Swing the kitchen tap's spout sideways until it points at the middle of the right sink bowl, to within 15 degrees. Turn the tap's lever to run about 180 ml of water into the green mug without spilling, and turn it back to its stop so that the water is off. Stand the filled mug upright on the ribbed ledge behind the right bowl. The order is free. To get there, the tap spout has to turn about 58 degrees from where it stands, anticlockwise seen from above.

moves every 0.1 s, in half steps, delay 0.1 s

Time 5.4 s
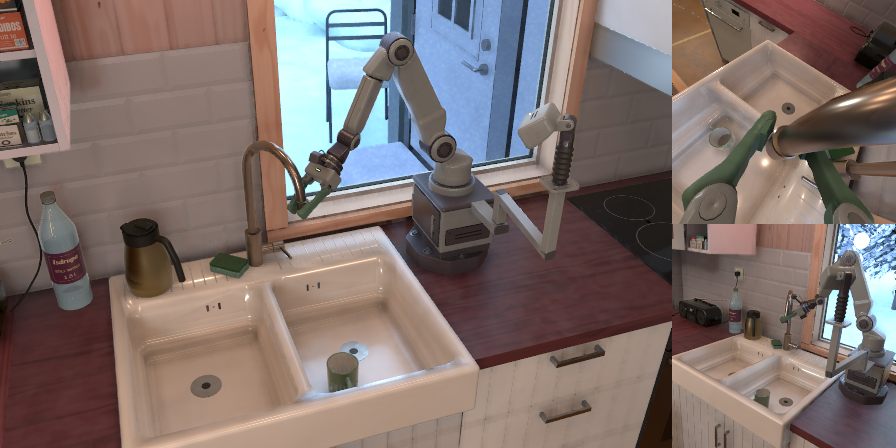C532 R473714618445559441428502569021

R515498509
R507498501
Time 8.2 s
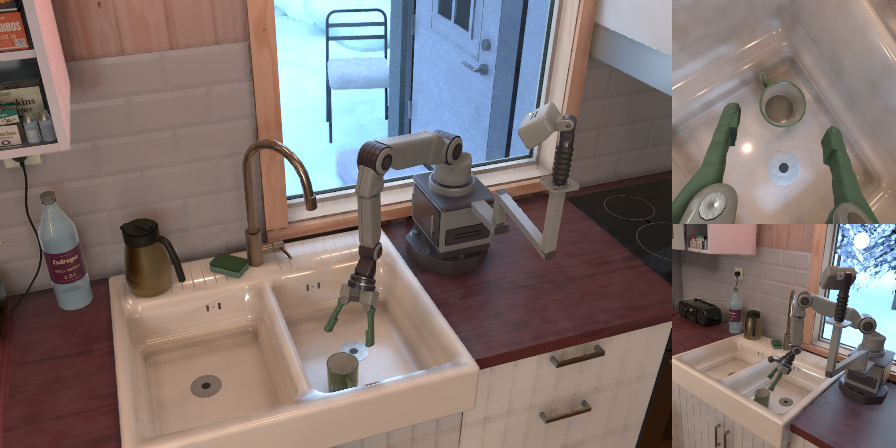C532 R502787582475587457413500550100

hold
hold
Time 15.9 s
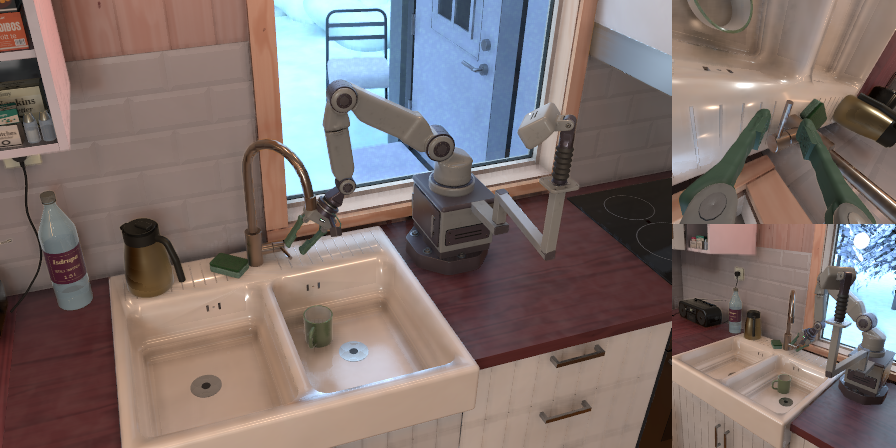C532 R464762648438577483427436476034

R471532493
R478524494
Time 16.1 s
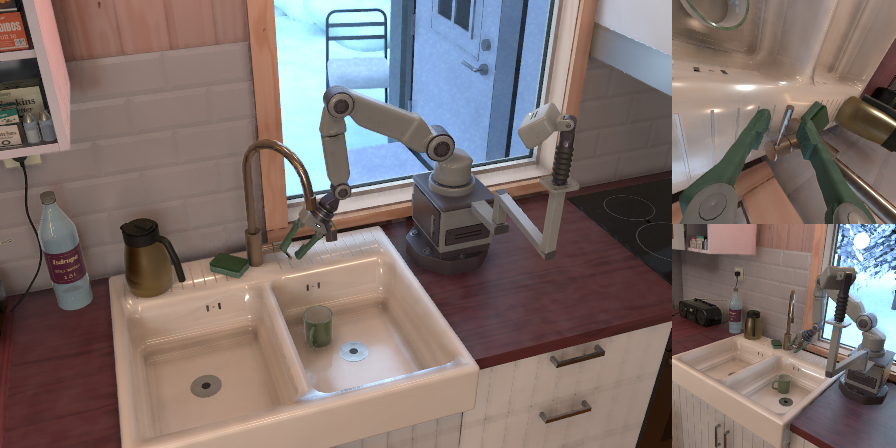C532 R461766647438577483427436476034

R490512498
hold
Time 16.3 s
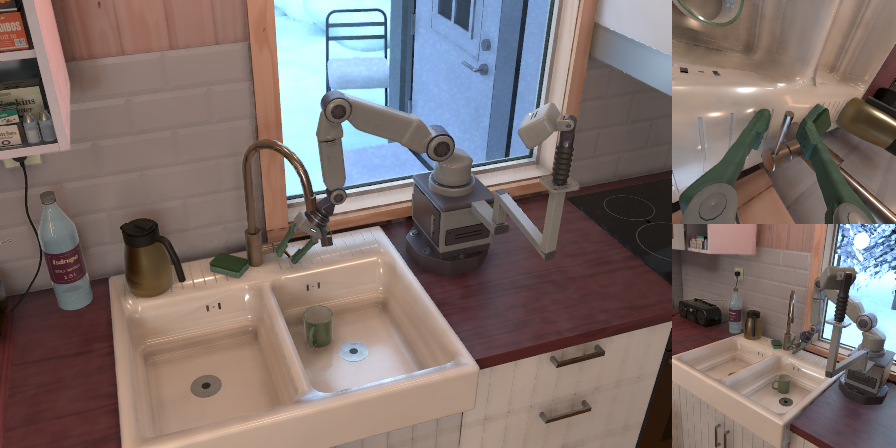C532 R459768647438577483427436476034

hold
R500500500500500500466
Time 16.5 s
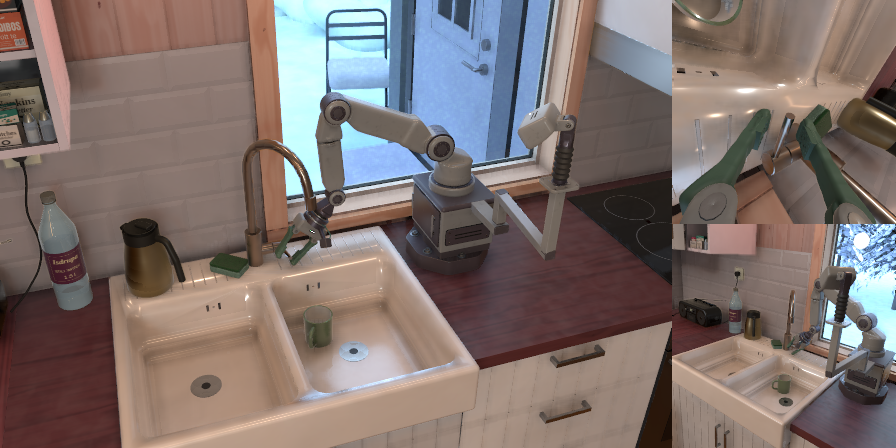C532 R459768647438577483427436476034

hold
hold
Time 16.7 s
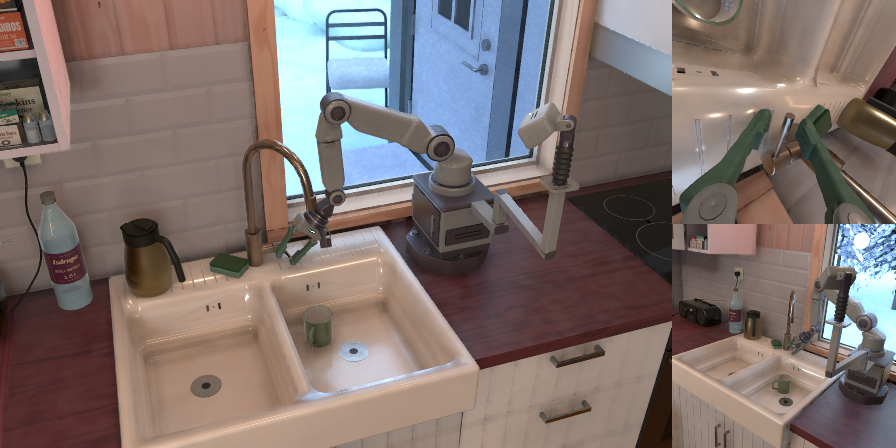C532 R459768647438577483427436476019

hold
hold
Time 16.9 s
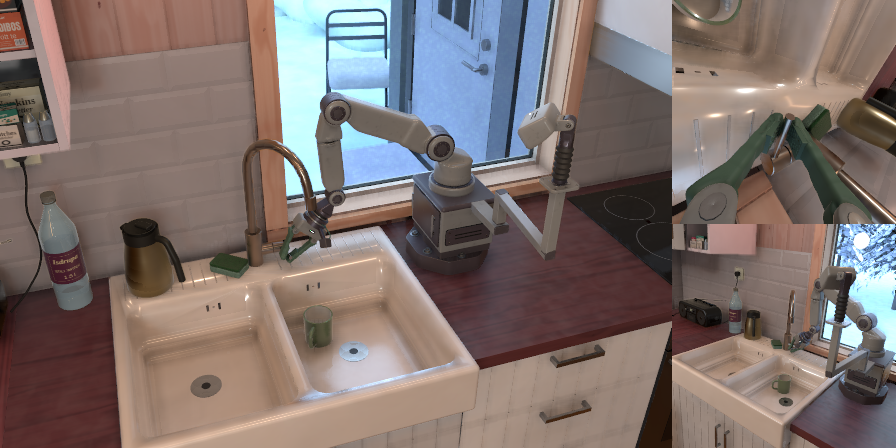C532 R458768647438576483427436476003

hold
hold
hold
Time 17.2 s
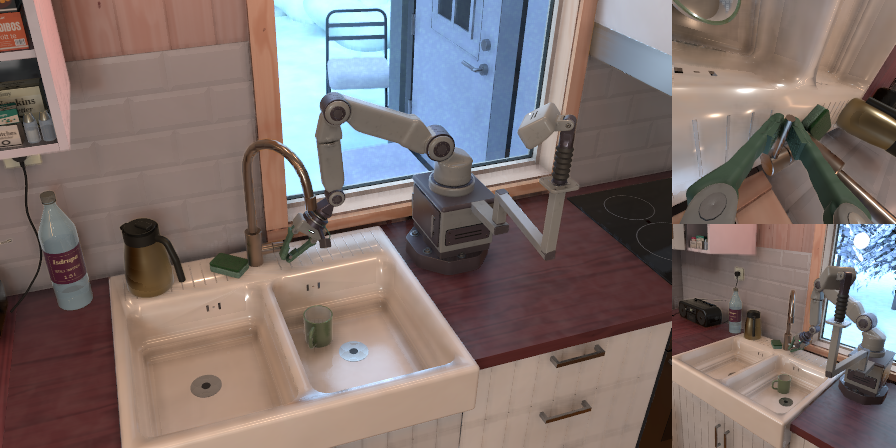C532 R458768647438576483427436476002

R503498501495500498500
R503494501490500496500
R503490501484500494500
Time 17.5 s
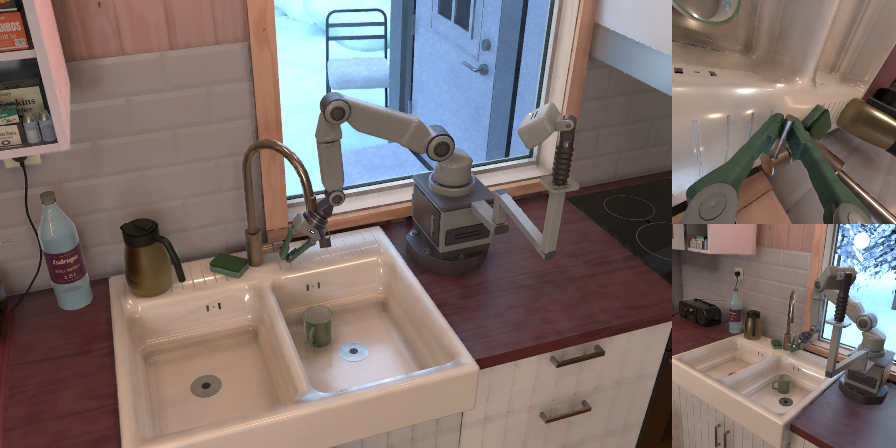C532 R458768646439577481427436477002

R503486503479500492500
R502484504475502491500
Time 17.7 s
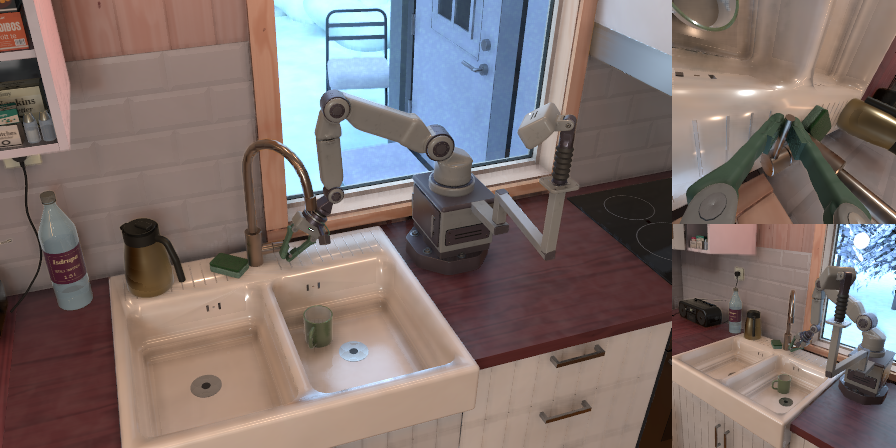C532 R458767646441577476425436482002

R502484504475502493500
R502486504481500495500
